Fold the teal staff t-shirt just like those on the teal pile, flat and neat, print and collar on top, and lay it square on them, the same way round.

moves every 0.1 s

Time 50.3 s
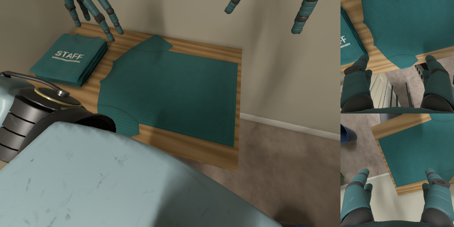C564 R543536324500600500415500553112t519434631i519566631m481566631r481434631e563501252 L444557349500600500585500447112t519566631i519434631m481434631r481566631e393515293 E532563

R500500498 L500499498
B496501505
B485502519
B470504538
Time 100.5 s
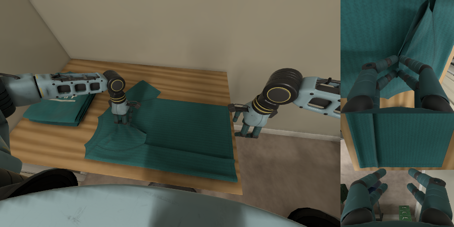C559 R563615304500600500515500599044t519470631i519530631m481530631r481470631e617542252 L441644328496597475486475404000t519510630i519494629m481492629r481509630e391557294 E508558

L502511512486500502500
L502511511487500502500
L502510509489500501500
L501509507491500501500
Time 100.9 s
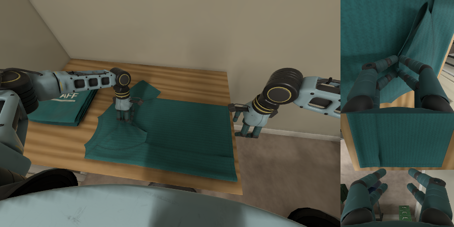C559 R563615304500600500515500599044t519470631i519530631m481530631r481470631e617542252 L442647331494592461486461409000t519510630i519494629m481492629r481509630e399561300 E508558

hold
L500503501
L500501500
hold
hold
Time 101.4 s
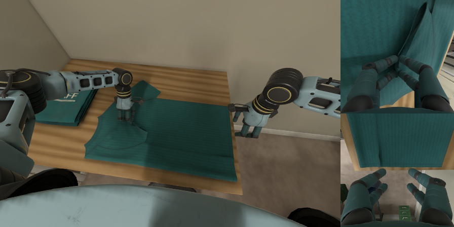C559 R563615304500600500515500599044t519470631i519530631m481530631r481470631e617542252 L442648332494591458487458410000t519510630i519494629m481492629r481509630e403562302 E508558

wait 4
L500499500501500500500m500509496
L500499500502500500500t500494498i500507497r500490496
L500499501503500500500t500496499i500504499m500505498r500493498
L500499502504500499500t500503500i500496501m500497500r500502500
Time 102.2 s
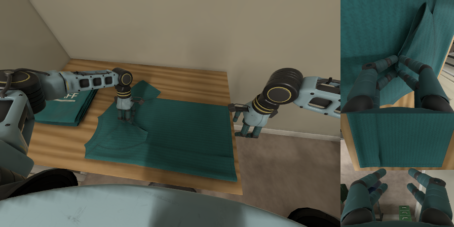C559 R563615304500600500515500599044t519470631i519530631m481530631r481470631e617542252 L442648332494591460487460410000t519510630i519493629m481492630r481509630e402562302 E508558

L500500502504500499500t500506501i500491502m500492502r500507501
L500499502504500499500t500507501i500489502m500491502r500509501
L500500502504500500500t500508501i500489502m500491502r500510501
L500499502504500500500m500494500
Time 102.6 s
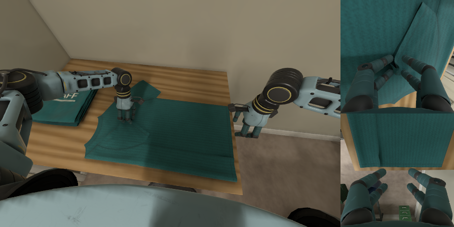C559 R563615304500600500515500599044t519470631i519530631m481530631r481470631e617542252 L442648334495593464486464408019t519518631i519483631m481483631r481518631e401562301 E508558

L500499502504500500500t500505500i500494500m500494500r500506500
L500499502504500499500
L501499505505500499500
L501500509507500499500t500501500
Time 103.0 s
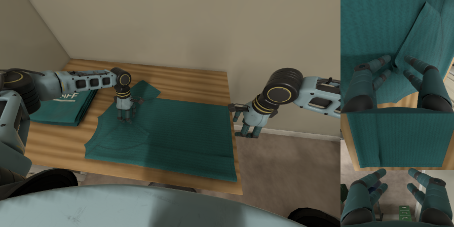C559 R563615304500600500515500599044t519470631i519530631m481530631r481470631e617542252 L442648335495595468486467407027t519521631i519479631m481479631r481522631e400561301 E508558

L502500512508500499500t500501500i500499500
L502500513509500499500
L502500513509500499500
L502500513509500499500m500499500
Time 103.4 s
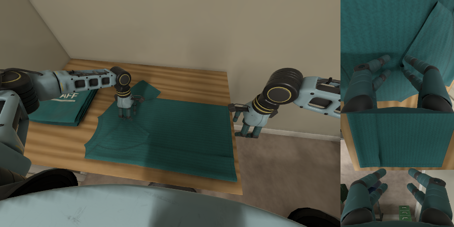C559 R563615304500600500515500599044t519470631i519530631m481530631r481470631e617542252 L443649339496597476486476404028t519522631i519478631m481478631r481522631e399561300 E508558

L502500513509500498500
L502500513509500498500
L502500513509500498500
L501500513509500499500t500501500i500499500r500501500
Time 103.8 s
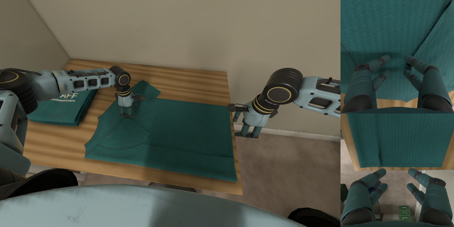C559 R563615304500600500515500599044t519470631i519530631m481530631r481470631e617542252 L444649344498599487485486402028t519522631i519478631m481477631r481522631e399561300 E508558

L501500513508500499500
L502500513509500499500
L502500513509500499500
R500500500t500499500i500501500m500501500r500499500 L502500514509500499500t500502500i500498500m500498500r500502500e502497502
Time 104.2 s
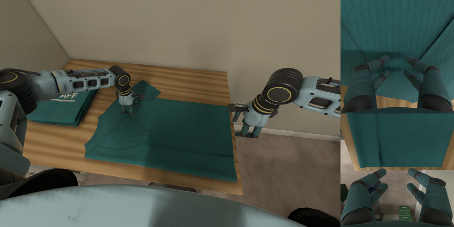C559 R563615304500600500515500599044t519470631i519530631m481530631r481470631e617542252 L445649349499600496485496401030t519523631i519477631m481477631r481523631e398561300 E508558

R500501503 L502495514
R501503507t500498500i500502500m500502500r500498500 L503489516t500504500i500496500m500496500r500504500
R501505512501500500500 L504484516
R502506515t500497500i500503500m500503500r500497500 L505481517t500504500i500496500m500496500r500504500
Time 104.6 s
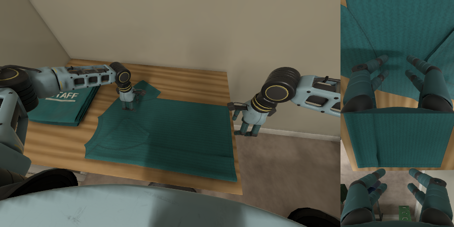C559 R564616307500600500515500599047t519468631i519532631m481531631r481469631e616542254 L446646354500600500485500401037t519527631i519474631m481474632r481527631e400559301 E508558

R502507518i500502500 L505480517i500497500
R502508520t500497500i500503500m500503500r500497500 L504480517t500504500i500496500m500495500r500504500
R502508522 L504478517
R502509523t500497500i500503500m500503500r500497500 L505476517t500504500i500495500m500495500r500505500
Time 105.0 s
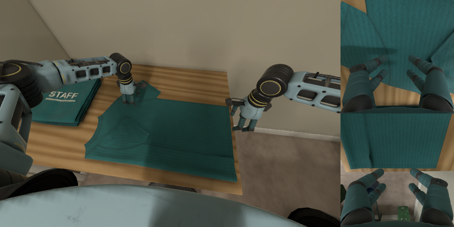C559 R564619313500600500515500599053t519465631i519534631m481534631r481466631e614543258 L447640360500600500485500401045t519531631i519470631m481469631r481530631e403558303 E508558

R502509523t500498500 L505474516
R502508522t500498500i500503500m500503500r500497500e490499516 L505474516t500504500i500495500m500495500r500505500
R503508520i500502500 L504474516
R502507519501500499500t500498500i500502500m500502500r500498500 L505474516t500505500i500495500m500495500r500505500
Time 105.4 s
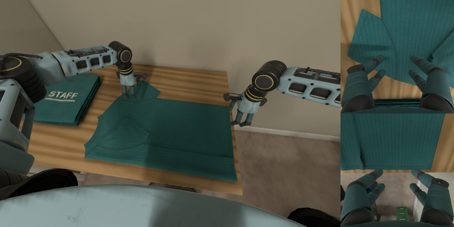C559 R565622320500600500515500599057t519463631i519537631m481537631r481463631e611543263 L449631365500600500485500401053t519535631i519465631m481465631r481535631e405555305 E508558

R502506517 L505474516e515491508
R501505514 L504475515e516490509
R501503508r500499500 L503481511
hold
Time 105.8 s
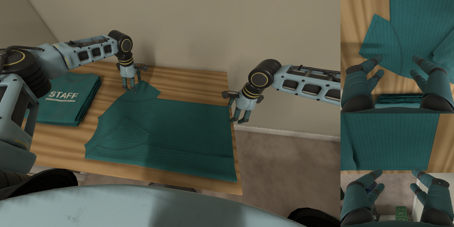C559 R566624325501600500515500599059t519462631i519538631m481537631r481463631e609544266 L450625370500600500485500401059t519538631i519462631m481462631r481538631e409553307 E508558

hold
hold
hold
hold
B503500500
